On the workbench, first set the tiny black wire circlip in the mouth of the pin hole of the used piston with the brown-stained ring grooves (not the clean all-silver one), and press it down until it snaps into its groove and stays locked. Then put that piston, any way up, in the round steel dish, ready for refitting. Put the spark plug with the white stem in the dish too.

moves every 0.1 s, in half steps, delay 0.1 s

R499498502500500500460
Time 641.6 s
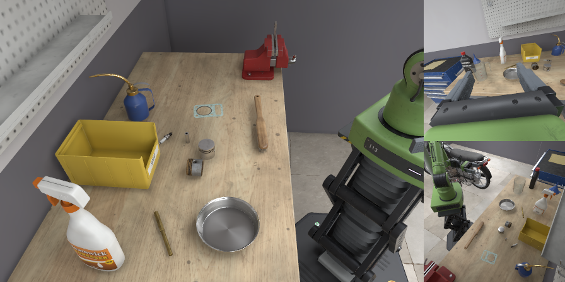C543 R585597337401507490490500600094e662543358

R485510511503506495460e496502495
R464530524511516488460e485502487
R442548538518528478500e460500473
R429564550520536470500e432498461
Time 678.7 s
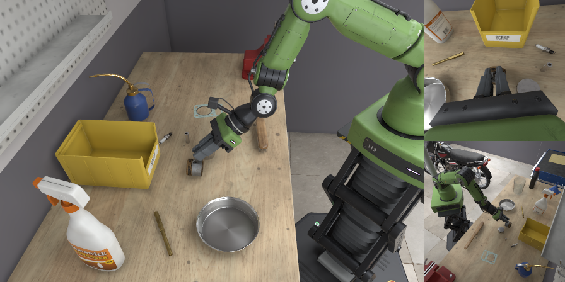C543 R481652403423562485481500598012e550555421

R489508498
R497508498
R500506500
R502504501
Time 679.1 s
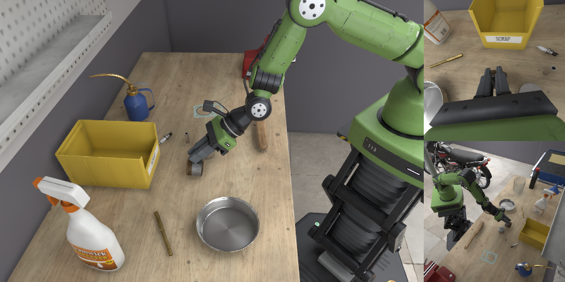C543 R478654403423562485481500598012e548558420

R502504501
R502502501
R503502499
R504502501
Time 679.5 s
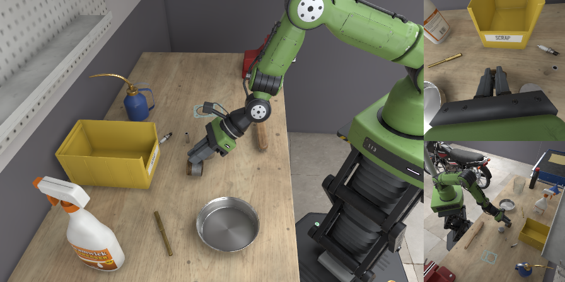C543 R478655403423562485481500598012e548559421

R504502501
hold
hold
hold
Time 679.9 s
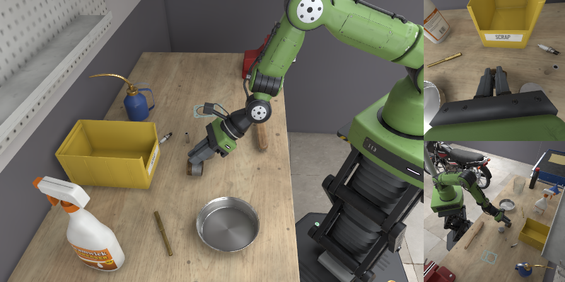C543 R478655403423561485481500598012e548559421

hold
hold
hold
R502498501500500500504
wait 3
R503496499
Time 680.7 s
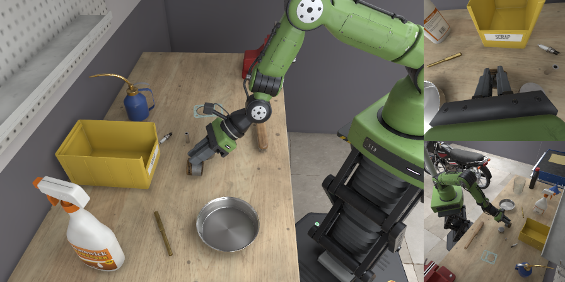C543 R478655403423561485481500598016e548559421

R503494499
R503490499500500500518
R503484502
R506480502
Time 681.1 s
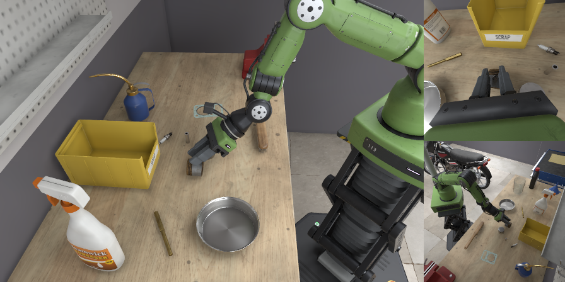C543 R478655403423562485481500598023e548559421

R515480506
R526480508
R532482510
R532484510
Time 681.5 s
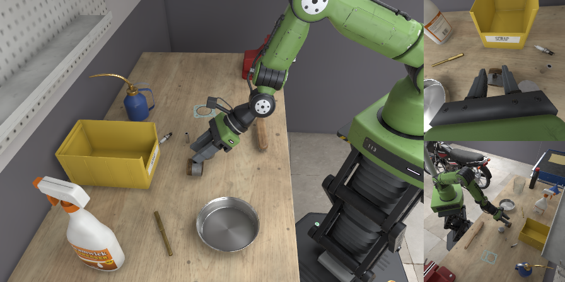C543 R481651404423562485481500598034e550555421

R526488508
R518490505
R511494505
hold
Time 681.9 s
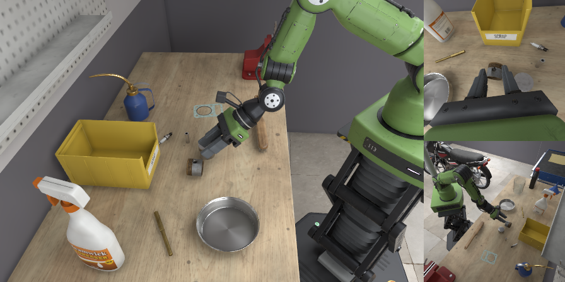C543 R487649405423562485481500598034e552551423

R502498501
hold
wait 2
R495494518499500497500
R486490541500500493500
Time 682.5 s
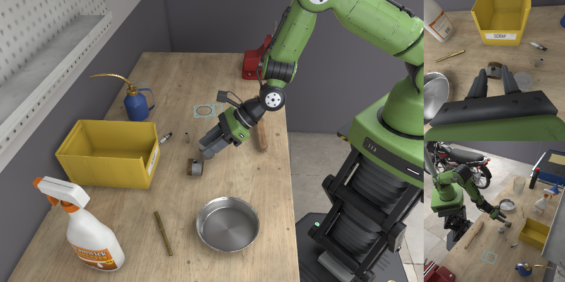C543 R487648406423562485481500598034e552551423

R477486565501498491500
R472488580502498489500
R468498585502500487500
R470510582502500487500
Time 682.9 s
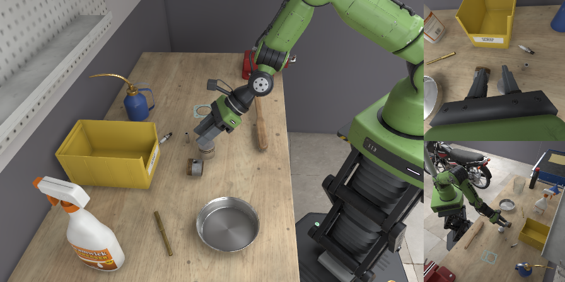C543 R482647418427567485480500598034e555550430

R475516568502500489500
R481516555503500492500
R487510540501500496500
R495506525499500497500
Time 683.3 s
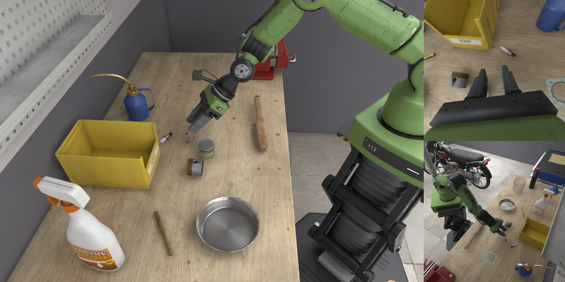C543 R476650434433573486480500598034e554556437

R498502513501500498500
hold
hold
hold
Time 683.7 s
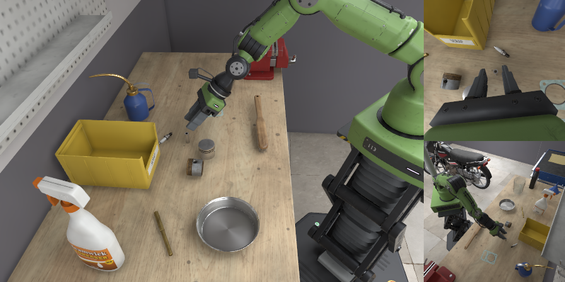C543 R475651437434574486480500598034e554558438

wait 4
R503496499
hold
hold
R497518498
R489536498
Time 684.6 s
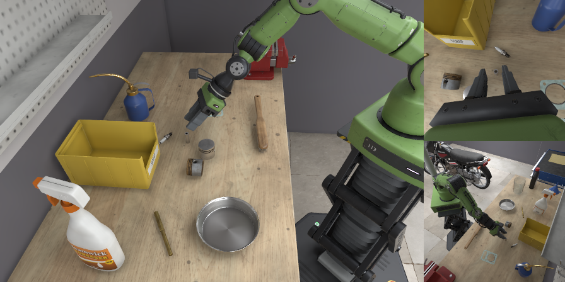C543 R475652437434574487480500598034e554558438

R488540496
R489532498
R494524498500500500500
R496518499
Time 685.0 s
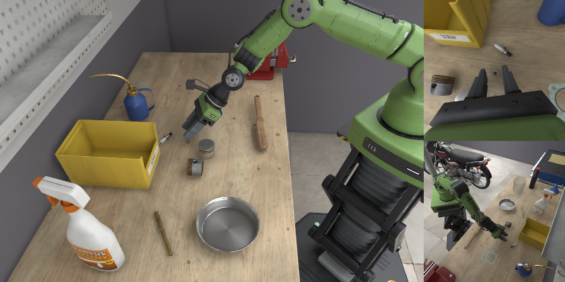C543 R472660436434574486480500598034e550565439

R496516499
R494514498
R497508498
hold
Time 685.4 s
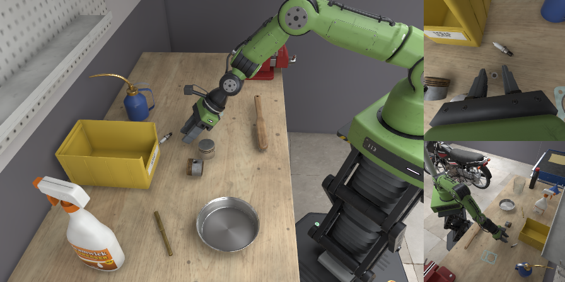C543 R470664436435574486480500598034e549570439

hold
R504496501500500500466
hold
hold
hold
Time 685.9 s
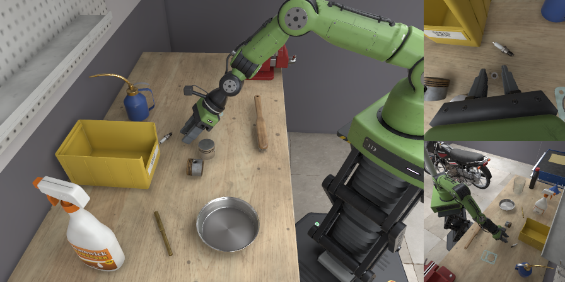C543 R470664436435574486480500598026e549570439

hold
hold
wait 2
R503474499
R504448498
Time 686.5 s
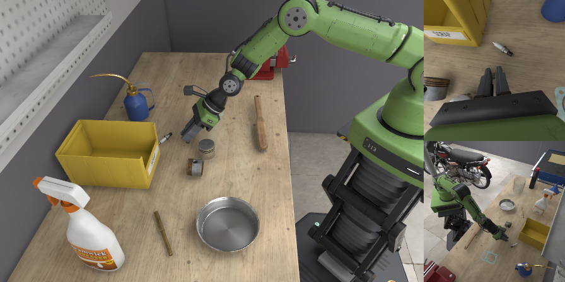C543 R470664436435574486480500598012e549570439

R508426488499500497500
R517420473499500494500
R530444446499500487500
R540476428498500482500
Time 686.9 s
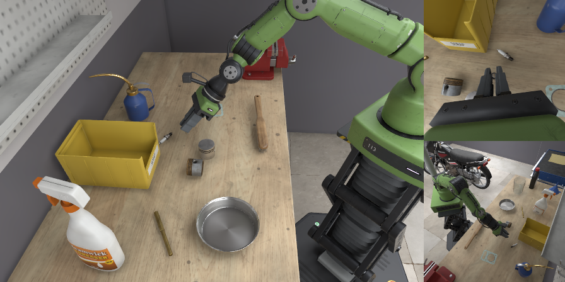C543 R471653434436575486480501598012e552558436

R540492428499500484500
R534496441499500487500
R526496459498500489500
R517494475498500492500
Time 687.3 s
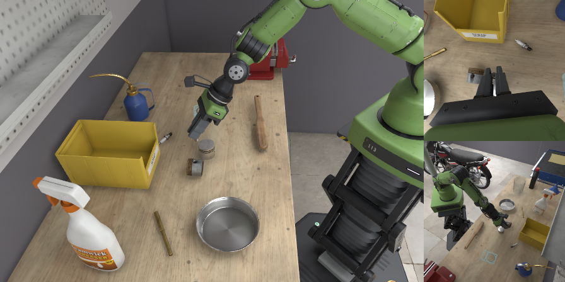C543 R479648419445582485480504598012e554550427

R509496487
hold
R503498499
hold
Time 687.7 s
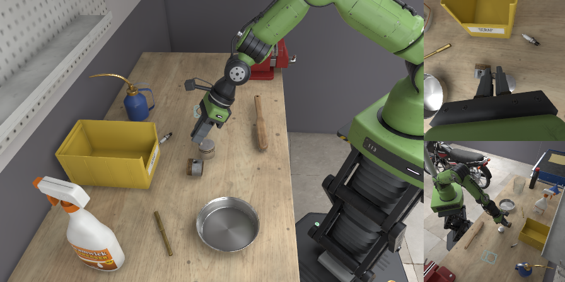C543 R481648415448584485481506598012e554549425

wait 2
R497500483499500494500
R492502465498500489500
R489502456500500486500
R489502456500500486500
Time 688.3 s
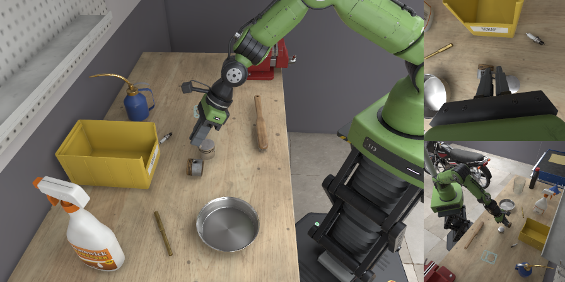C543 R480648412452586484481507598012e553550423

R492502465499500487500
R497502476500500490500
R497504486499500494500
R498508492
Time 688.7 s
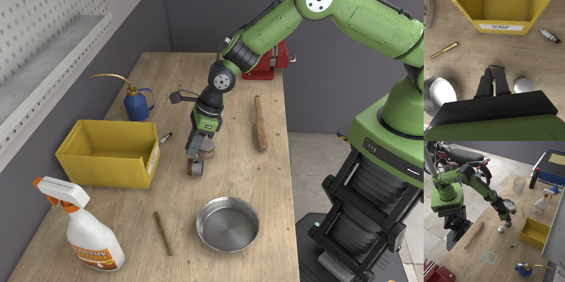C543 R478650404461590484482509598012e550553418

R499512497
R500510500e494512508
R502506501
R502504501
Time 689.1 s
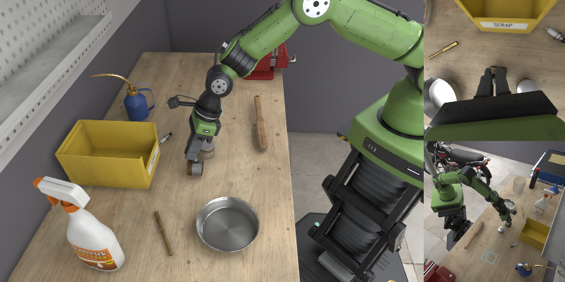C543 R477652403461591483481510598012e549556418

R503504499
R503502499
R502500501
hold
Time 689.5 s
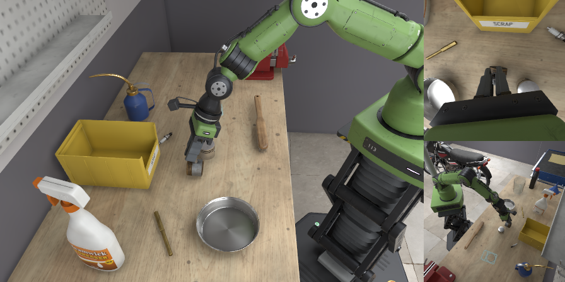C543 R477654403461591484482510598012e548557419

R499500502e499506509
Re499508512
R499498502
R500498500501498503500
